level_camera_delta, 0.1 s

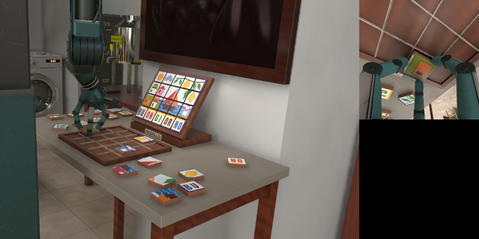R -300 362 1227, -9 100 0, -73 -7 -68, 54, tips 0 -33 151, 32 19 152, -32 18 152. Base. Camera 1195, 2 24 97, 100 -6 0

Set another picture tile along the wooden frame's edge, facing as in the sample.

R502502499500500498486t500503499i493497499m507497498 B500500500
